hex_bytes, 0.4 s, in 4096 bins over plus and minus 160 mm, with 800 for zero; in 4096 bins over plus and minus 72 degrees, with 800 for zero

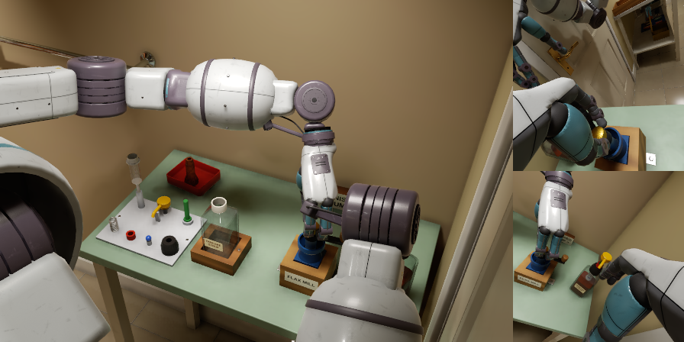R 202 663 570, 0 100 0, 57 0 82, 119, tips 21 -14 152, 30 130 154, 6 130 155. L 116 752 772, 1 100 -1, -16 1 99, 19, tips 24 -38 152, 34 -76 154, 9 -79 154. Camera 918, 0 62 78, 100 0 0

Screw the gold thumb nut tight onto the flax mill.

7FE7FE8008008008000008008008008008008008008008007FE7FD7F58027F57E0C967FE8358038007B980380A7CF7FF
